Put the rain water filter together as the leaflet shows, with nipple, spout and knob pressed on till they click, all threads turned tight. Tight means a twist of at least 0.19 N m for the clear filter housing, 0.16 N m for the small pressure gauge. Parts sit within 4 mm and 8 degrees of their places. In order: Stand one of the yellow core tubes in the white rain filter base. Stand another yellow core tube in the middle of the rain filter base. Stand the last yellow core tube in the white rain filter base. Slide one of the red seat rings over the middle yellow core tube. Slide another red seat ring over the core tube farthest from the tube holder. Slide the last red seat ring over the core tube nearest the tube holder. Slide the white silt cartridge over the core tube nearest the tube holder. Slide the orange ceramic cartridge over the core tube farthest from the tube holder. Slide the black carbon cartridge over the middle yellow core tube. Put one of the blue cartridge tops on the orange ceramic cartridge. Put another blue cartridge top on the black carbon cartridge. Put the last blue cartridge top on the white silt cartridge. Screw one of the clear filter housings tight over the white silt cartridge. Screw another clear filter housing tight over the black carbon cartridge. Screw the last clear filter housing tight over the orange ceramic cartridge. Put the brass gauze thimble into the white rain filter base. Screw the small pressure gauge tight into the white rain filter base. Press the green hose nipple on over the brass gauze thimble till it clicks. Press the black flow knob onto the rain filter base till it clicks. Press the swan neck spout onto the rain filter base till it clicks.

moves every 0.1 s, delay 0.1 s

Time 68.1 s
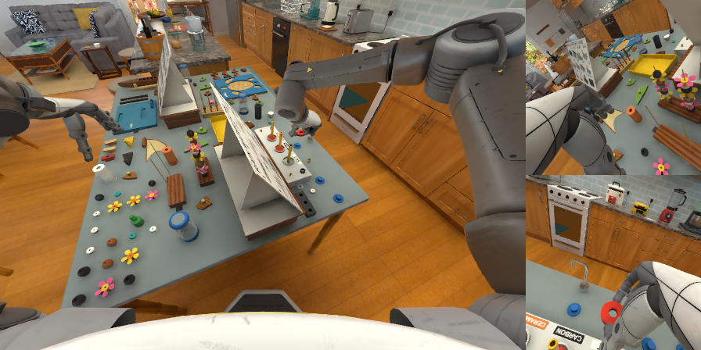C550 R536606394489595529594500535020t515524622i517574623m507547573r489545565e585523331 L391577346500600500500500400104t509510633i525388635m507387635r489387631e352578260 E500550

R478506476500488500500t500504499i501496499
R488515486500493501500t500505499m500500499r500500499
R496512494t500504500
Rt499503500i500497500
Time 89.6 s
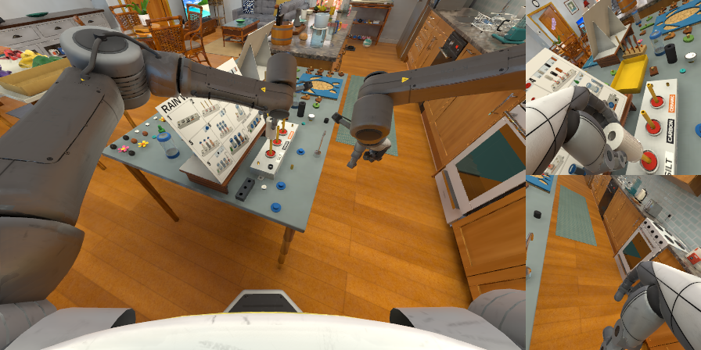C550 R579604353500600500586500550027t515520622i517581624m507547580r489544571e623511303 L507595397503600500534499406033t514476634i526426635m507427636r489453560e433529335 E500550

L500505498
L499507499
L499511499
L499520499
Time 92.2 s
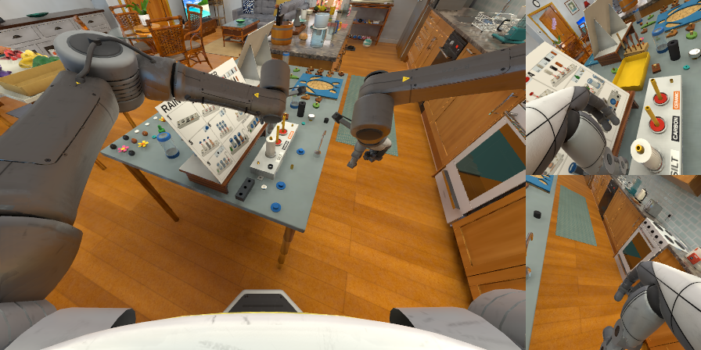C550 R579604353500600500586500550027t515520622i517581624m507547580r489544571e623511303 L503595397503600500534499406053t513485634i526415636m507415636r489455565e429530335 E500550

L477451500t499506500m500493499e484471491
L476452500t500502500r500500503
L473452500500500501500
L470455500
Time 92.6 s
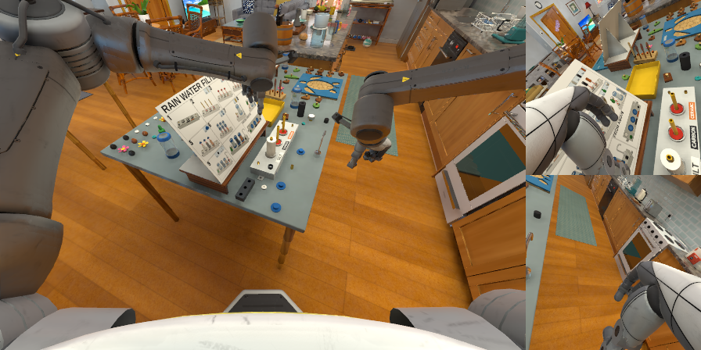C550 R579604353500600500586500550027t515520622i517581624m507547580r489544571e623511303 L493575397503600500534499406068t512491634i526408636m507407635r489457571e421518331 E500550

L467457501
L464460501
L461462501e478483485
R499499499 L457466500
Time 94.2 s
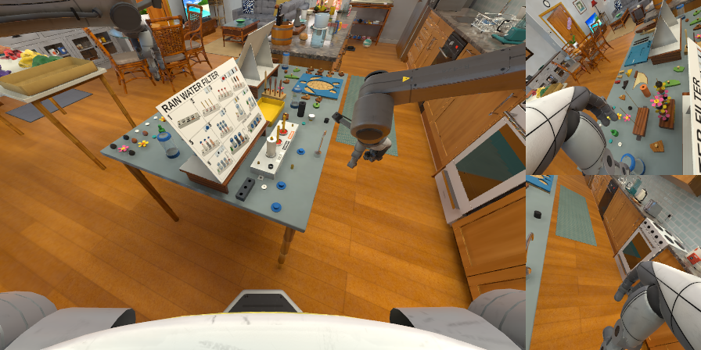C550 R580604353500600500586500550027t515520622i517581624m507547580r489544571e623511303 L416553401501600500534499406068t512491634i526408636m507407635r489456571e376511302 E500550

L465538501
L468542500
L471544500
L475545500
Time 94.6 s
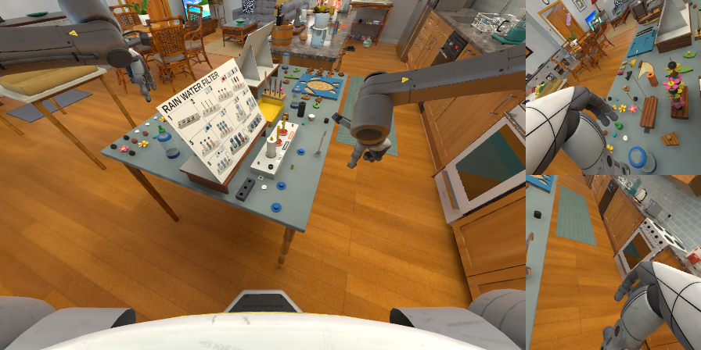C550 R580604353500600500586500550027t515520622i517581624m507547580r489544571e623511303 L401571402500600500534499406068t512491634i526408636m507407635r489456571e369519297 E500550

L478546500e494518499
L481548500e496517500
L484548500
L490542501
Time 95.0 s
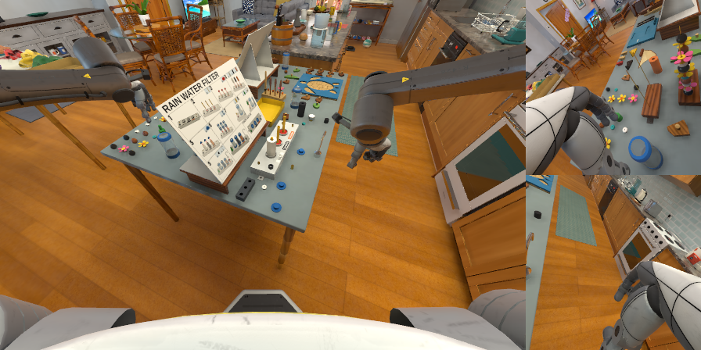C550 R580604353500600500586500550027t515520622i517581624m507547580r489544571e623511303 L392591402500600499534499406068t512491634i526408636m507406635r489456571e365526296 E500550

L495533503
L499518502501500501500
L501505500
hold
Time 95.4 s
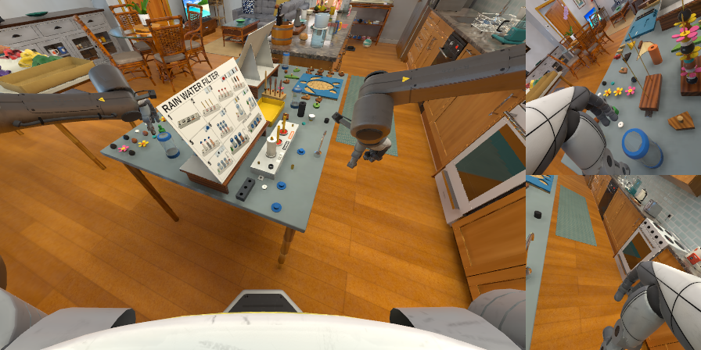C550 R580604353500600500586500550027t515520622i517581624m507547580r489544571e624511303 L390603403500600500534500406068t512491634i526408636m507406635r489456571e365533297 E500550

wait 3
L500499499
hold
hold
L501507503
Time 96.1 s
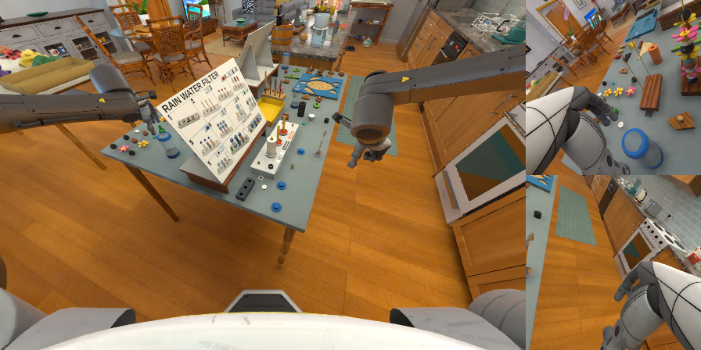C550 R580604353500600500586500550027t515520622i517581624m507547580r489544571e623511303 L390603403500600500534500406068t512491634i526408636m507406635r489456571e365533297 E500550

L502516506
L503522507500500499500
L503523506
L502522502
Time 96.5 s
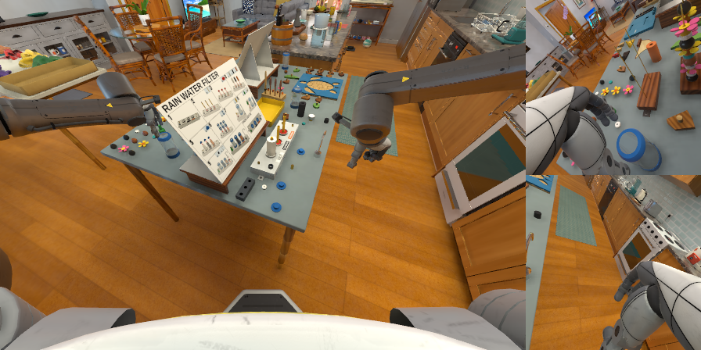C550 R580604353500600500586500550027t515520622i517581624m507547580r489544571e623511303 L390609406500600500534500406068t512491634i526408636m507406635r489456571e366537300 E500550

L501519500
L500515498e505506507
L501510499e504504505
L501505499
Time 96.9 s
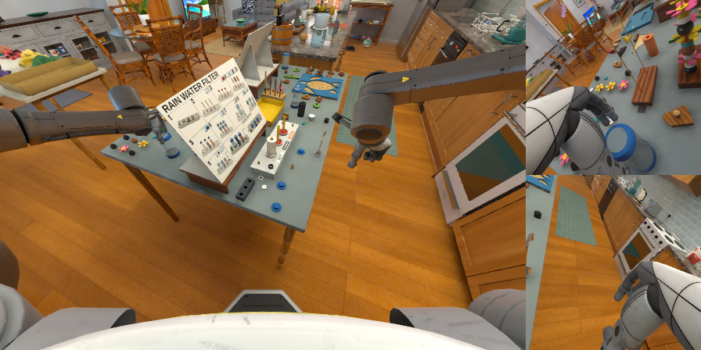C550 R580604353500600500586500550027t515520622i517581624m507547580r489544571e623511303 L390619407500600500534500406068t512491634i526408636m507406635r489456571e368541302 E500550

hold
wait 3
Lt500498500i500501500m500502500
L500500499t501495500i500504500m500505500
Lt501495500
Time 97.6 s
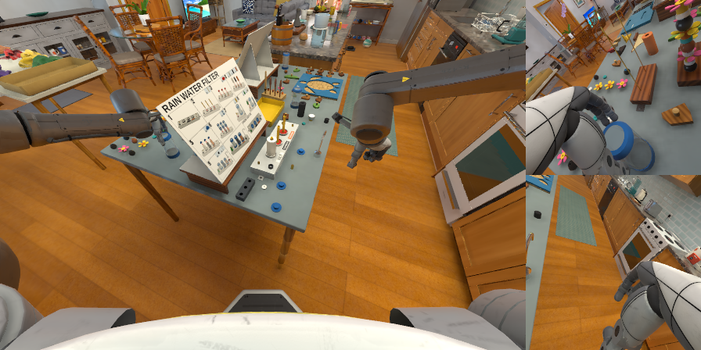C550 R580604353500600500586500550027t515520622i517581624m507547580r489544571e623511303 L391620407501600500534500406067t512491634i526408636m507407635r489456571e368542302 E500550

L501499499t501495500i500505500m500505500
Lt501496500i500505500m500505500
Lt501496500i500505500m500505500
Lt500501500i500505500m500505500
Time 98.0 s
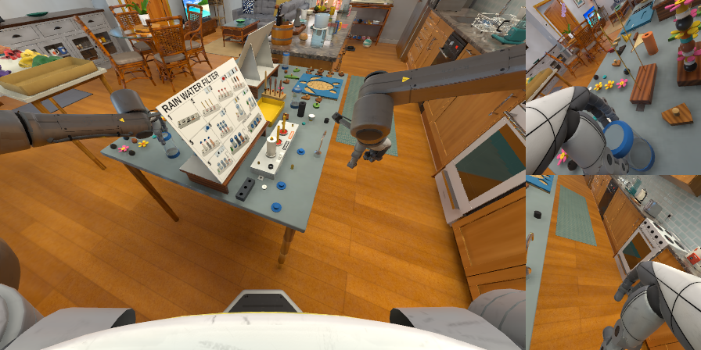C550 R580604353500600500586500550027t515520622i517581624m507547580r489544571e623511303 L391620407500600500534500406055t513485634i526414636m507413635r489456571e368542302 E500550

Li499500500m500505500
Lt500497500i499502500m500501500
L500497498t501489499i499504499m500501499r500500498
L500489496t501483498i499507499m500504499r500500497
L500478492t501483498i499508499m500506499r500500497
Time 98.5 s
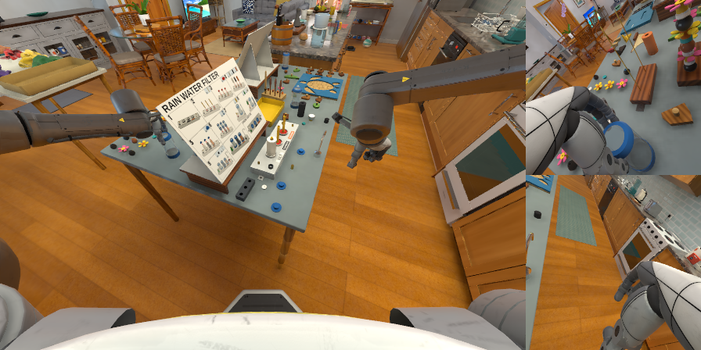C550 R580604353500600500586500550027t515520622i517581624m507547580r489544571e623511303 L391620407500600500534500406053t513485634i525416636m507417635r489456571e368542302 E500550

L500468483t501483498i499510499m500508499r500500497
L500461473t501484498r500500497
L500459468t501484498m500508498r500500497
L499460466499500500500t501483498r500499497
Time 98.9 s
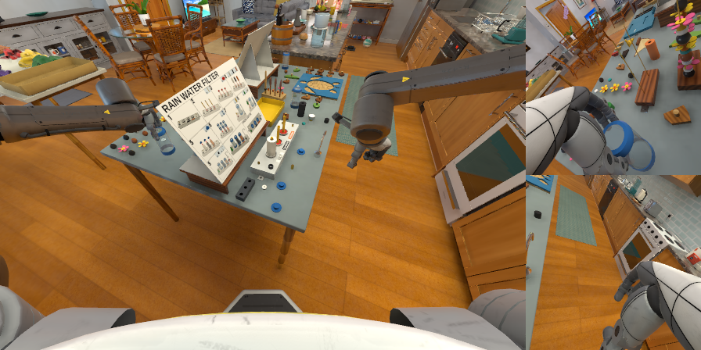C550 R580604353500600500586500550027t515520622i517581624m507547580r489544571e623511303 L390608400500600501534501406051t513484634i526416636m507417635r489456566e363535295 E500550

L499464464t501483498r500499497e489477474
L499469462t501483497m500507498r500499497
L499479464t501483497
L500490470t501483497r500499498
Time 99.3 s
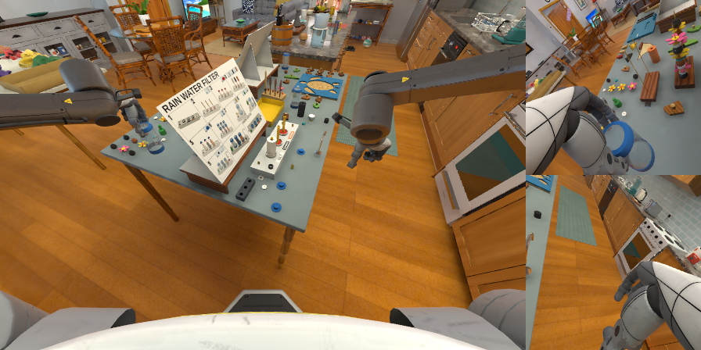C550 R580604353500600500586500550027t515520622i517581624m507547580r489544571e623511303 L390593385500600501534501406051t513484634i526416636m507418635r489455562e357526282 E500550

L500497482t501483498
Lt501483498r500498499
Lt501483498
Lt501483498
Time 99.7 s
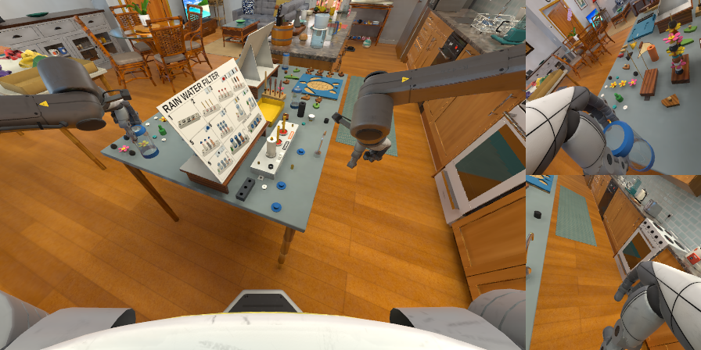C550 R580604353500600500586500550027t515520622i517581624m507547580r489544571e623511304 L390591378500600500534500406051t513484634i526416636m507418635r489454560e355524276 E500550

Lt501483498
Lt501483498 B500497502
Lt501483497 B499492506
Lt501483497 B498486512
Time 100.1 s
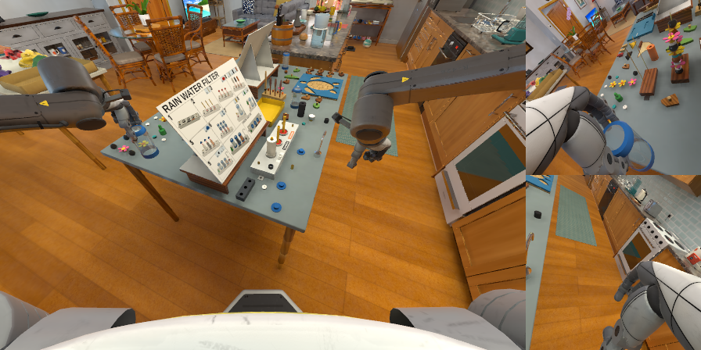C550 R580604353500600500586500550027t515520622i517581624m507547580r489544571e624511303 L390591378500600500534500406051t513484634i526416636m507418635r489453560e355524276 E500550

Lt501483497 B498481516
Lt501483498 B498475520
Lt501483498 B498469525
Lt501483498 B497464530
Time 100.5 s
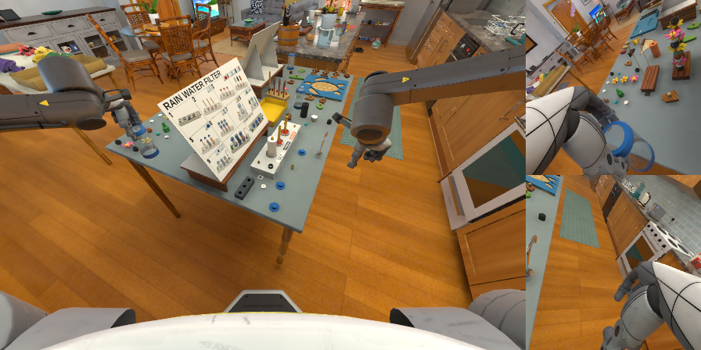C550 R580604353500600500586500550027t515520622i517581624m507547580r489544571e624511303 L390591378501600500534500406051t513484634i526416636m507418635r489453560e355524276 E500550

Lt501483498 B497459534
L501498498t501483498 B496455537
Lt501483498 B496450541
Lt501483497 B496446544
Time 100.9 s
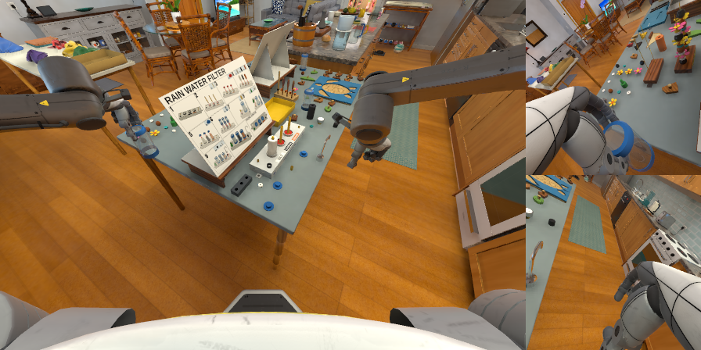C550 R580604353500600500586500550027t515520622i517581624m507547580r489544571e624511303 L390591378501600500534500406051t513484634i526416636m507418635r489453560e355524276 E500550

Lt501483497 B496442548
Lt501483497 B496439550
Lt501483498 B496436552
Lt501483498 B496432555
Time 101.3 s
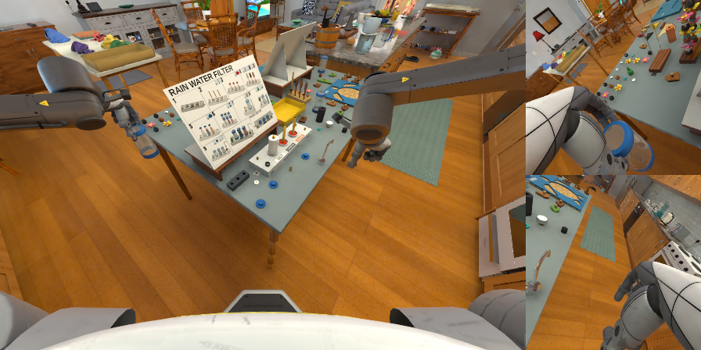C550 R580604353500600500586500550027t515520622i517581624m507547580r489544571e624511304 L390591378501600500534500406051t513484634i526416636m507418635r489453560e355524276 E500550

Lt501483498 B496430558
Lt501483498 B496428559
Lt501483498 B496427560
Lt501483498 B496426561
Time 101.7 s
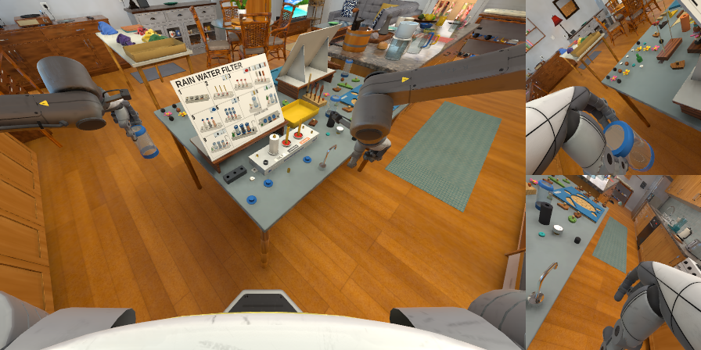C550 R580604353500600500586500550027t515520622i517581624m507547580r489544571e623511304 L390591378501600500534500406051t513484634i526416636m507418635r489453560e355524276 E500550

Lt501483497 B496426561
Lt501483497 B496426561
Lt501483497 B496426561
Lt501483498 B496426561
